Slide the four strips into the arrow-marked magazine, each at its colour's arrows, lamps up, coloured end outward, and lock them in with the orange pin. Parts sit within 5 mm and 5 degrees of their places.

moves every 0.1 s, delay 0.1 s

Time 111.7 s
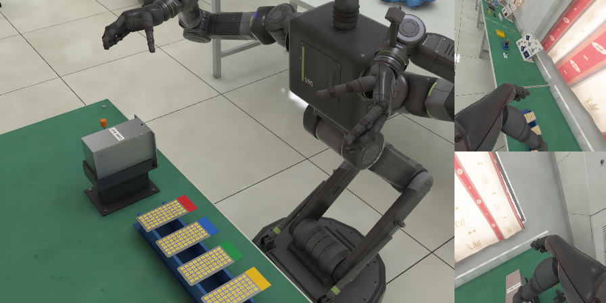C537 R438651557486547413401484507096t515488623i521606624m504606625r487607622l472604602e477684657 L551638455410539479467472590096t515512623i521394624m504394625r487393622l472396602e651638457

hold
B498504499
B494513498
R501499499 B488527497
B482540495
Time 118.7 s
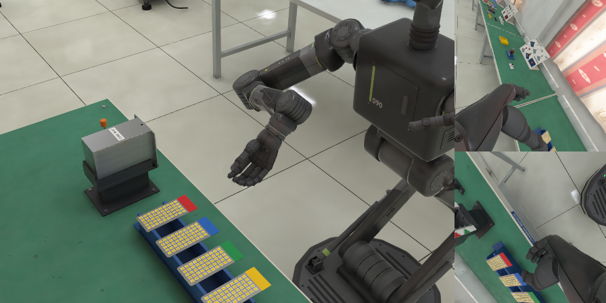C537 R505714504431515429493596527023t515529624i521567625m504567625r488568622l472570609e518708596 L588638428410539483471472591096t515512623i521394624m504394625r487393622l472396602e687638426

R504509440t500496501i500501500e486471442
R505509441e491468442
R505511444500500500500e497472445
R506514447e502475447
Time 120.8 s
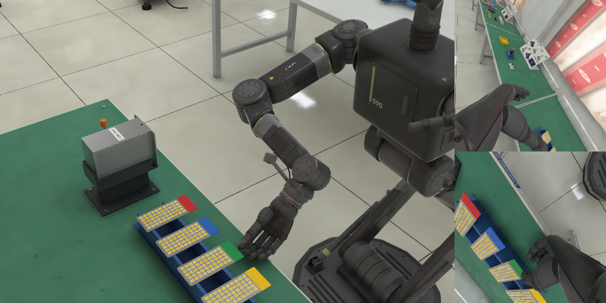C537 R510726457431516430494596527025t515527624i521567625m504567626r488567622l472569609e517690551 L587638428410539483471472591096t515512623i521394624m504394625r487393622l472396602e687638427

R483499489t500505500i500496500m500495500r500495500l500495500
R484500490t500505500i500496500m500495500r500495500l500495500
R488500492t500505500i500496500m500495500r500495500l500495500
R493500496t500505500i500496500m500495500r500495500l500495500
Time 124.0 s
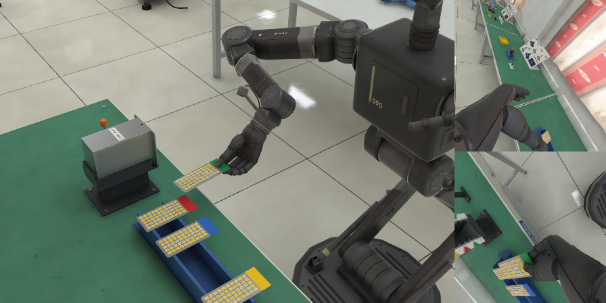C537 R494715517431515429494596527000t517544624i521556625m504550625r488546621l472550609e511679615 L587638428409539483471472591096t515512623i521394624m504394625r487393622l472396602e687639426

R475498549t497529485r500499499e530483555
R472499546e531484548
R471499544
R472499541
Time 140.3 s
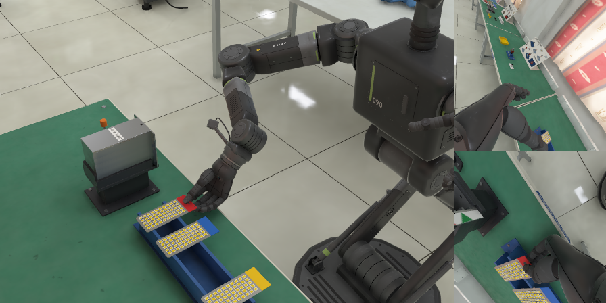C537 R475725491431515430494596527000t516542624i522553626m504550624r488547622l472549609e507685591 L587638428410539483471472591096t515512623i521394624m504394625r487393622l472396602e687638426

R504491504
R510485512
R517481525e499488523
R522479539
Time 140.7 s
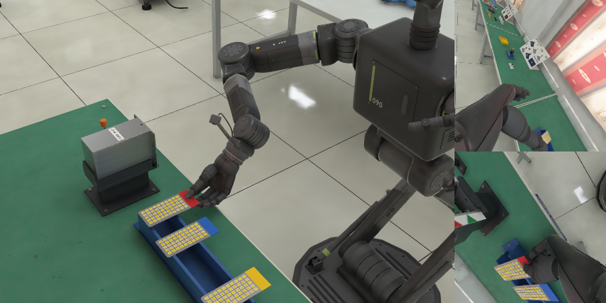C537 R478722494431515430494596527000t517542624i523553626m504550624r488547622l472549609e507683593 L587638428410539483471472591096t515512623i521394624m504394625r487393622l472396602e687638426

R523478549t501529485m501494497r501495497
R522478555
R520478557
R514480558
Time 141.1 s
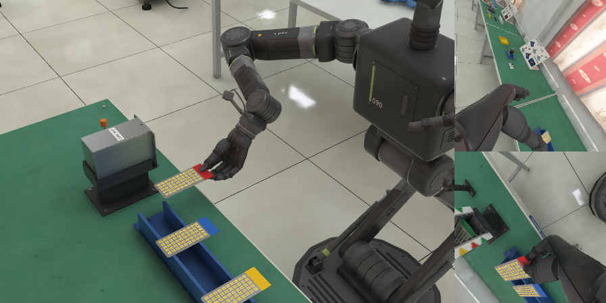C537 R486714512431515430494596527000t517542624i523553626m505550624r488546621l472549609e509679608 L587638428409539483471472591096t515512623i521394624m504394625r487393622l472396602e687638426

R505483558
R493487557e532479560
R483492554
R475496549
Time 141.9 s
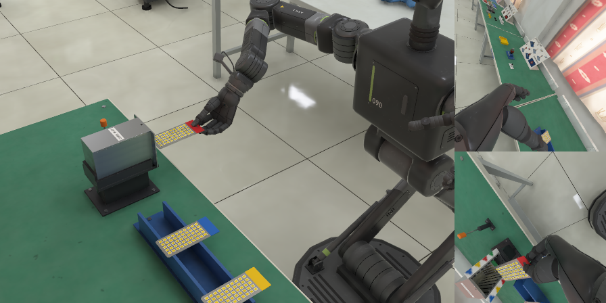C537 R478708550431515430494596526000t517542624i523553626m505550624r488546621l472549609e531667647 L588638428409539483471472591096t515512623i521394624m504394625r487393622l472396602e687639426

R494500507
hold
hold
hold
hold
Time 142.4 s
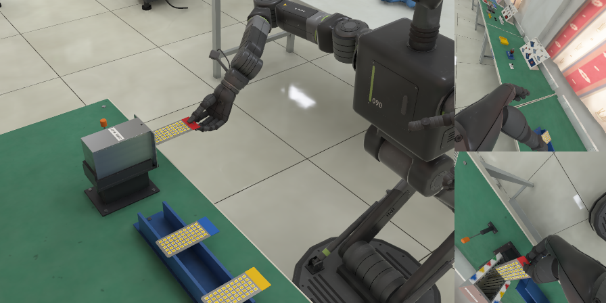C537 R475708552431515430494596526000t517542624i523553626m505550624r488546621l472549609e534666650 L587638428410539483471472591096t515512623i521394624m504394625r487393622l472396602e687638426

R500500499
R500500498
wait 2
Rt500529485i496478489r501495497
hold
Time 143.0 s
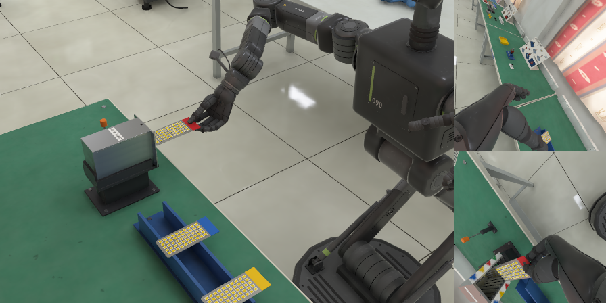C537 R476708552431515430494596526000t517542624i523553626m505550624r488546621l472549609e533667649 L587638428410539483471472591096t515512623i521394624m504394625r487393622l472396602e687638426

hold
hold
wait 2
R499500499500500501500
R497501497500501501500
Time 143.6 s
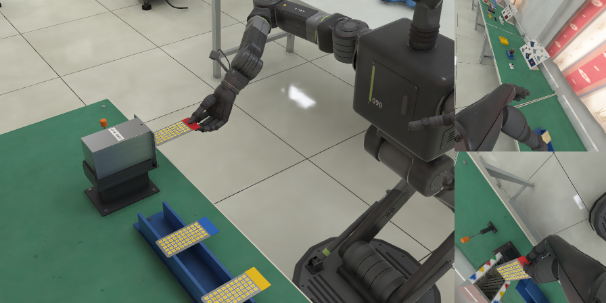C537 R476708552431515430494596526000t517542624i522553626m505550624r487546621l472549609e533667649 L587638428410539483471472591096t515512623i521394624m504394625r487393622l472396602e687638426

R496501495499501502500
R494501495
R494501496500501501500
R494500496
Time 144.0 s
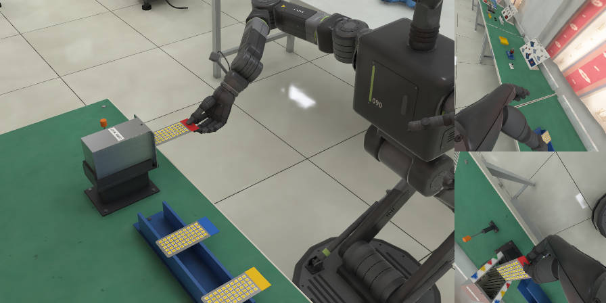C537 R474708551430513430492596526000t517542624i522553626m505550624r487546621l472549609e532667648 L587638428410539483471472591096t515512623i521394624m504394625r487393622l472396602e687638426

R495499496t499529485m500495498
R494499495
R494499496
R494500496
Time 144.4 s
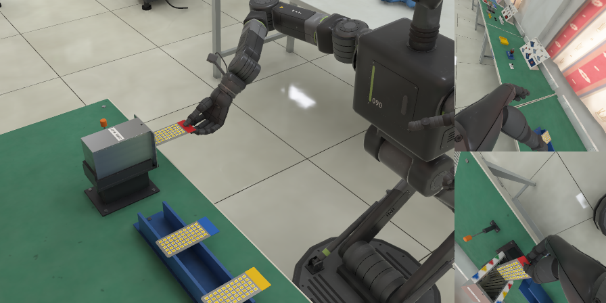C537 R472708549429513431492596526000t516542624i522553626m505550625r487546621l472549609e530668646 L587638428410539483471472591096t515512623i521394624m504394625r487393622l472396602e687638426

R496499497
hold
hold
R500500500
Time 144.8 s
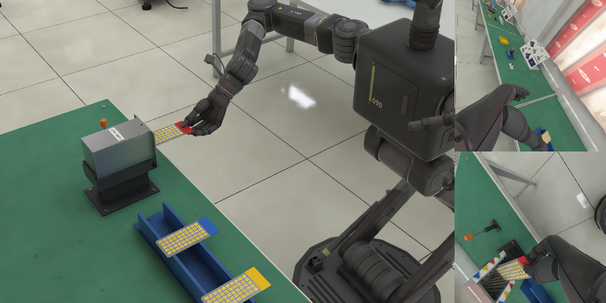C537 R471708548429513431492596526000t516542624i522553626m505550625r487546621l472549609e529668645 L587638428410539483471472591096t515512623i521394624m504394625r487393622l472396602e687638426

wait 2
R495500497
R490500493
R483499487
R477499484
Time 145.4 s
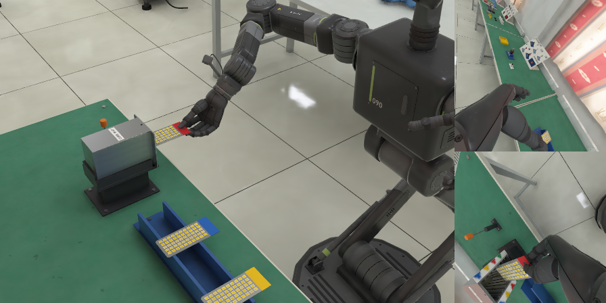C537 R469708547429513431492596526000t516542624i522553626m505550625r487546621l472549609e528669644 L588638428410539483471472591096t515512623i521394624m504394625r487393622l472396602e687638426

R474499482e483500481
R473500481
R474500481
R475500482
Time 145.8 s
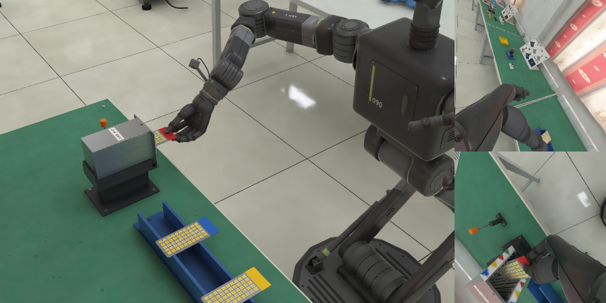C537 R459708540429513431492596526000t516542624i522553626m505550625r487546621l472549609e522669637 L587638428410539483471472591096t515512623i521394624m504394625r487393622l472396602e687638426

R479499486
R485499489
R492499495
R497499498
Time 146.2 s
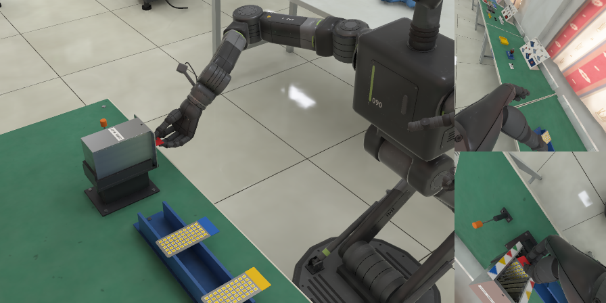C537 R452708535429513431492596526000t516542624i522553626m505550625r487546621l472549609e517670630 L587638428410539483471472591096t515512623i521394624m504394625r487393622l472396602e687638426

hold
Rt498528485i497477488r502495497
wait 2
Rr501497498
hold
R501499501
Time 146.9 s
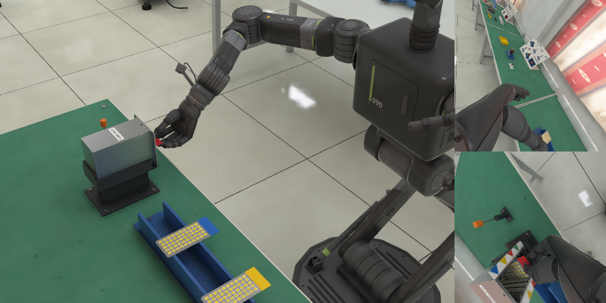C537 R451708535429513431492596526000t516541624i521552626m505550625r488546621l472549609e517671630 L587638428410539483471472591096t515512623i521394624m504394625r487393622l472396602e687638426

hold
Rr500498498
hold
hold
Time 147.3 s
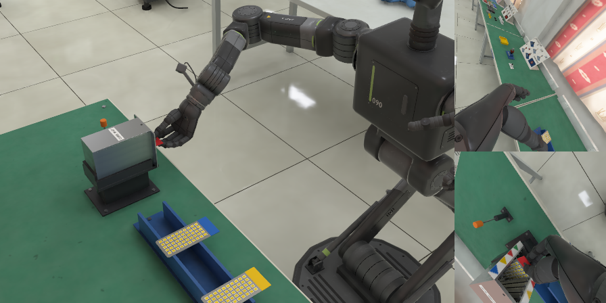C537 R452708535429513431492596526000t516541624i521552626m505550625r489547621l472549609e517671630 L587638428410539483471472591096t515512623i521394624m504394625r487393622l472396602e687638426

R499500499t499515494i499488495m500498499r500498500
R498500499t501500500i500499500m500499500r500500501
R497501498t500499500i500501500m500501500r500501500l500501500
Rt499499500i499502500m500502500r500502500l500502500
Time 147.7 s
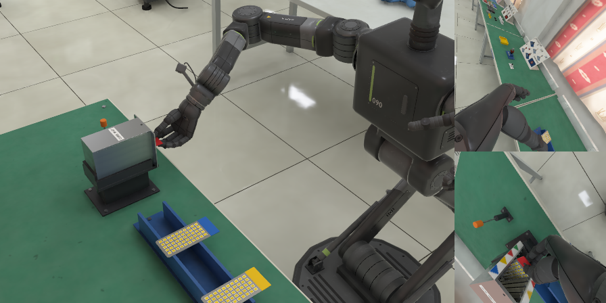C537 R451708535429513431492596526000t516540624i522553626m505550625r488547621l472549609e517671630 L587638428410539483471472591096t515512623i521394624m504394625r487393622l472396602e687638426

Rt499499499i500502499m500503499r500503500l500503500
Rt499498500i500502500m500503500r500503500l500504500
R505499504t499492500i500508500m500509501r501507500l500510500
R511499508499500500500t499492500i500507500r500508500l500512500
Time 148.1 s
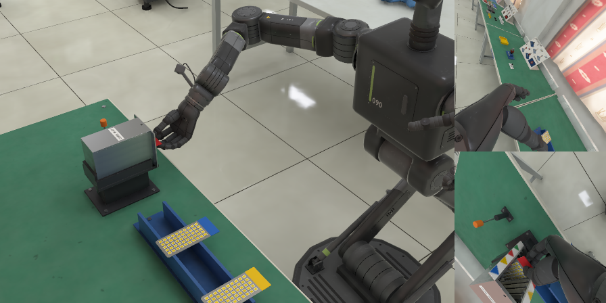C537 R451709534429513431492596526002t516538624i522555625m505553624r488550621l472552609e516671629 L587638428410539483471472591096t515512623i521394624m504394625r487393622l472396602e687638426

R516496512497499500500t499496500r499509500l500509500
R516493513494498500500i500501500m499502500r499507501
R507490508492497500500
R495491500492497500500
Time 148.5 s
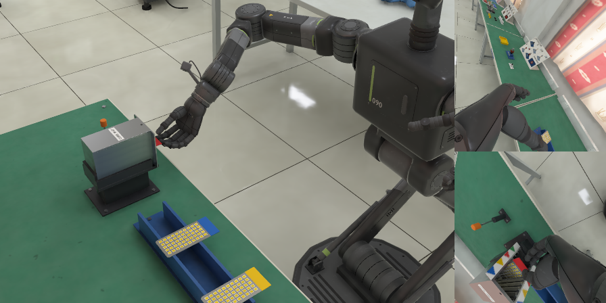C537 R456707538430511430492597523016t515531624i522562626m505561626r488561621l472564609e520670635 L587638428410539483471472591096t515512623i521394624m504394625r487393622l472396602e687638426

R483494490m500501500
R477497485498499500500
R477499484
R481499487e489499484
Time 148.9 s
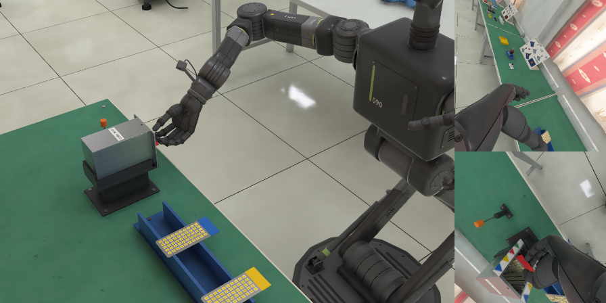C537 R452705536432506427492598515016t515531624i522562626m504562626r488562622l472564609e520671634 L587638428410539483471472591096t515512623i521394624m504394625r487393622l472396602e687638426

R487499491
R492499494
R496499497
hold
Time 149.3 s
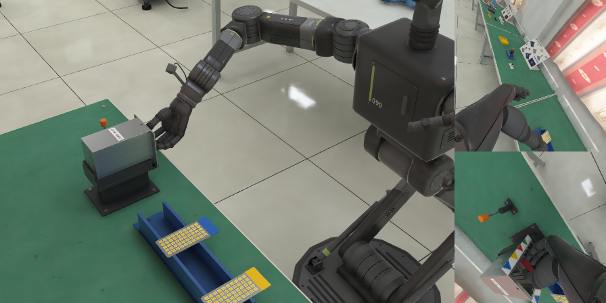C537 R446705532432506427491598515016t515531624i522562626m504562626r488562622l472564609e516670629 L587638428410539483471472591096t515512623i521394624m504394625r487393622l472396602e687638426

hold
hold
R505500504t500495501i499505500m500505500r500506500l501506500
R511500508
R523500515t500496500
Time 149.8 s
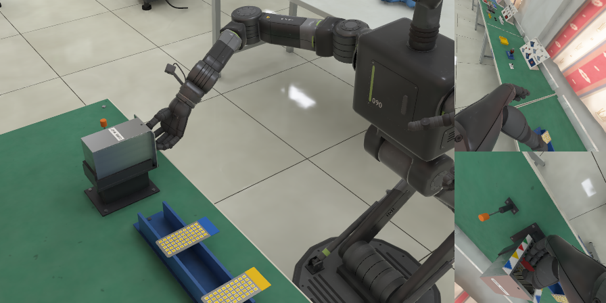C537 R446705532432505427491598515018t515530624i521563626m504563626r488564622l472565609e516670629 L587638428410539483471472591096t515512623i521394624m504394625r487393622l472396602e687638426

R533500518
R541502506
R543504488501500500500
R541506467e488506483
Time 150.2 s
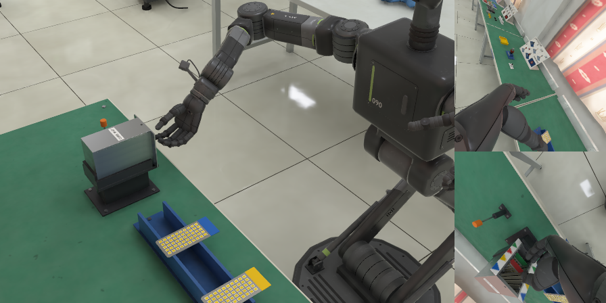C537 R457705537432506427491598516025t515527624i521567626m504567626r488568622l473570609e521670636 L587638428410539483471472591096t515512623i521394624m504394625r487393622l472396602e687638426

R537507456502500500500e479509467
R535508450e475510456
R535509450502500499500e476514452
R535508450502501499500e478515447
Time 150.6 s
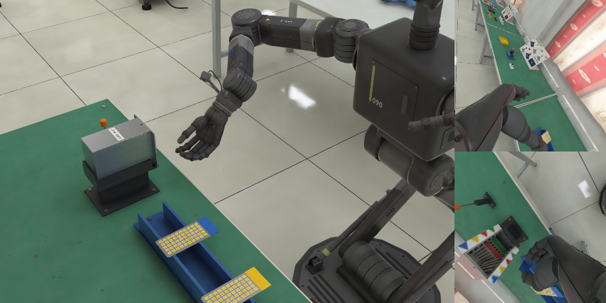C537 R472708523432507427491598518025t515527624i521567626m504567626r488568622l473570609e515673626 L587638428410539483471472591096t515512623i521394624m504394625r487393622l472396602e687638426

R536508451e482516443
R535507451502500500500e485514441
R535508451502500500500e489513439
R534508451e493512437
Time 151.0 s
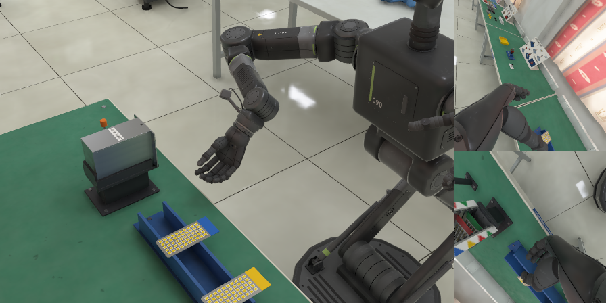C537 R485711504431509428492598520025t515527624i521567626m504567626r488568622l473570609e508679605 L587638428410539483471472591096t515512623i521394624m504394625r487393622l472396602e687638426

R535508451502500499500
R535508452502500499500
R535507452
R535508452502500500500
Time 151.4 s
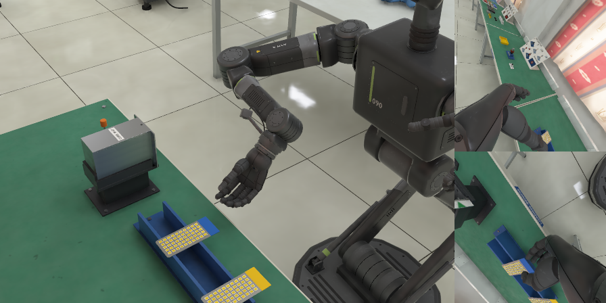C537 R498715485431512428493597523025t515527624i521567626m504567626r488568622l473570609e507683582 L587638428410539483471472591096t515512623i521394624m504394625r487393622l472396602e687638426

R535508452
R535508452502500499500e521505440
R534508452e522495442
R531509452501500499500e524489444
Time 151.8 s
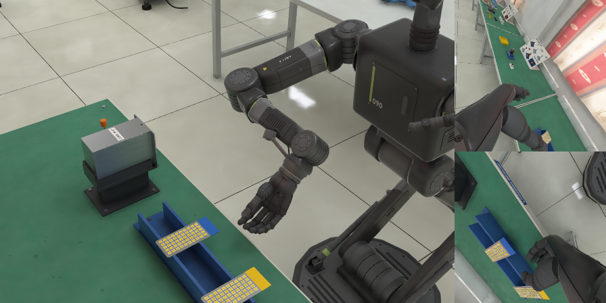C537 R512718466431514429493597525025t515527624i521567626m504567626r488568622l473570609e513687559 L587638428410539483470472591096t515512623i521394624m504394625r487393622l472396602e687638426

R526510453501500500500e527493449
R520511456501500500500
R515512460
R510510470
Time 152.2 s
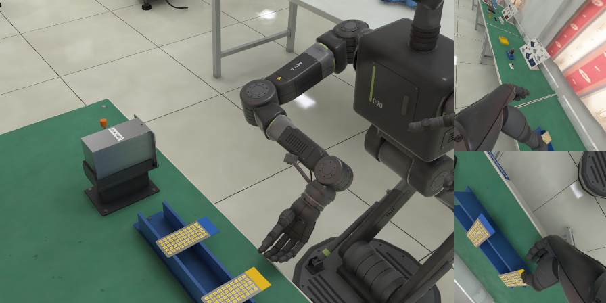C537 R522722448431515430493596527025t515527624i521567626m504567626r488568622l473570609e523685539 L588638428410539483471472591096t515512623i521394624m504394625r487393622l472396602e687638427

R505507480
R502503491
hold
hold
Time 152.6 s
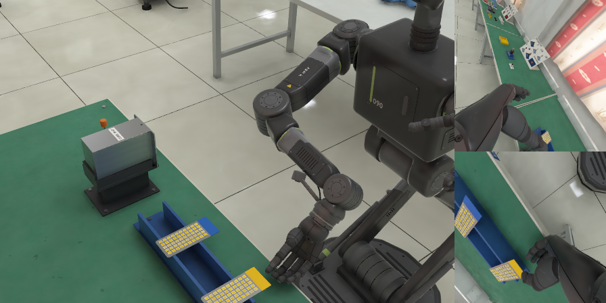C537 R525725439431515430493596527025t515527624i521567626m504567626r488568622l473570609e529686532 L587638428410539483471472591096t515512623i521394624m504394625r487393622l472396602e688637427

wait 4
R499499501
hold
hold
hold
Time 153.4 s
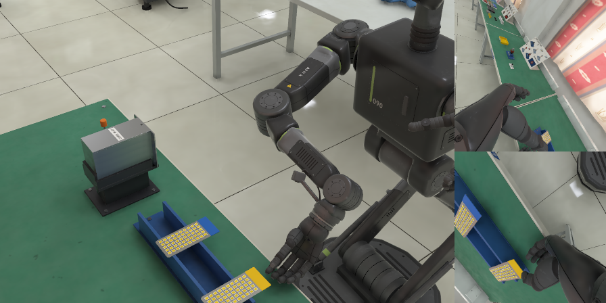C537 R525725439431515429493596527025t515527624i521567626m504567626r488568622l473570609e529686532 L587638428410539483471472591096t515512623i521394624m504394625r487393622l472396602e687638427

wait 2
R496499498t500505500i500494500m500494500r500494500l500495500
R491498495
R485498491t500505500i500494500m500494500r500494500l500495500
R482499489t500504500i500494500m500494500r500494500l500495500
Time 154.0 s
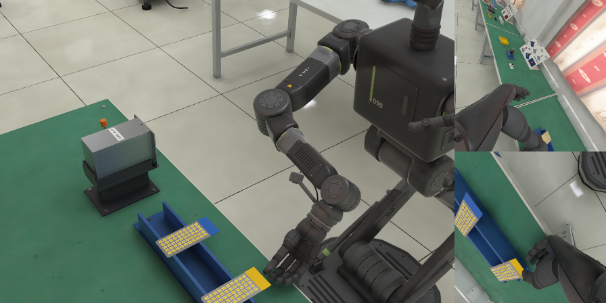C537 R523725437431515429493596527016t515531624i521562626m504562626r488563622l473565609e529686532 L587638428410539483471472591096t515512623i521394624m504394625r487393622l472396602e687638427

R483500489t500504500i500494500m500494500r500494500l500495500
R486500492t500504500i500493499m500494499r500494500l500495500
R493500496t500504500i500493499m500494499r500494500l500495500
R497499499500500500500t500504500m500495500r500494500l500495500
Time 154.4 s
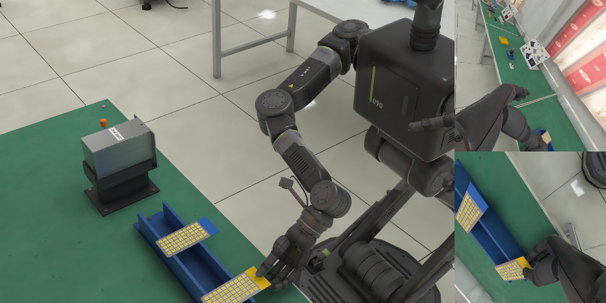C537 R517725433431515429493596527004t515535624i521554625m504554625r488556622l473559609e531685530 L587638428410539483471472591096t515512623i521394624m504394625r487393622l472396602e687638427

Rt500505500l500495500
Rt500501500i500499500m500501500r500497499l500495500
Rt501513495i500493497m500498498r500496499l500494500
Rt503524489i499486494m501495497
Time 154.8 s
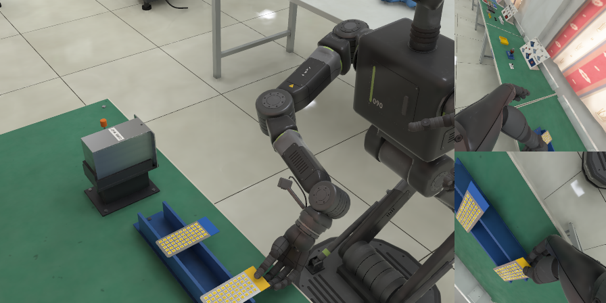C537 R517725433431515429493596527000t515538625i521552626m504551625r488550622l472553610e531685530 L587638428410539483471472591096t515512623i521394624m504394625r487393622l472396602e687638427

Rt504531484i498482491m501492496r500497500
Rt504529485r501495498
Ri498480491m500492496r501494497
hold
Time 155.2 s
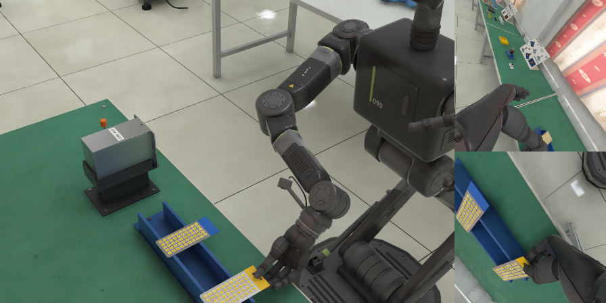C537 R517725433431515429493596527000t516541623i523552625m505550624r487548622l472549609e531685530 L587638428410539483471472591096t515512623i521394624m504394625r487393622l472396602e688638427

Ri497480490
R501497502r501497499
R503492504
R508486511
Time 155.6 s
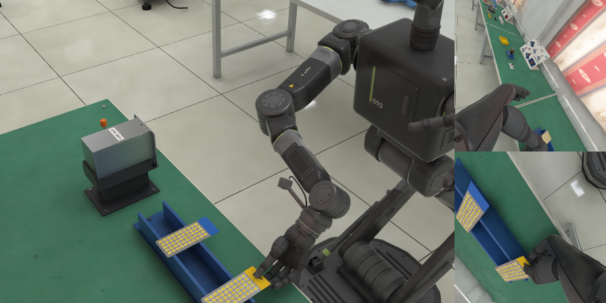C537 R517725433431515429493596527000t516541623i521552626m504549624r487546621l472549609e531685530 L587638428410539483471472591096t515512623i521394624m504394625r487393622l472396602e687638427

R515481521
R515480535
R507482547
R496485555
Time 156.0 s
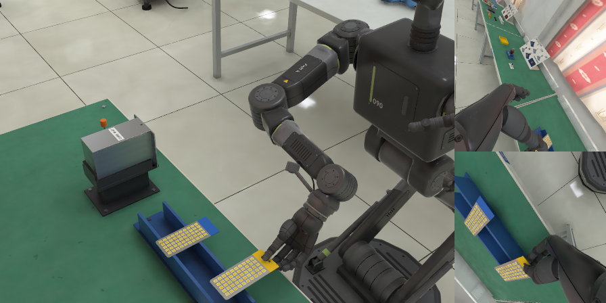C537 R522719442431515429493596527000t516541623i521552626m504549624r488546621l472549609e526683534 L587638428409539483471472591096t515512623i521394624m504394625r487393622l472396602e687638427

R487487558t502529486
R481488557500501500500
R479489556
R479489556
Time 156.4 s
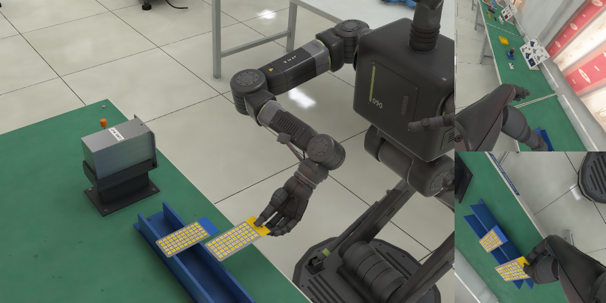C537 R517714463431515429494596527000t516541624i521552626m504549624r488546621l472549609e515682550 L587638428409539483471472591096t515512623i521394624m504394625r487393622l472396602e687638427

R479489556e481490554
R479489557e484489557
R479489557e488489559
R480490557e492491561
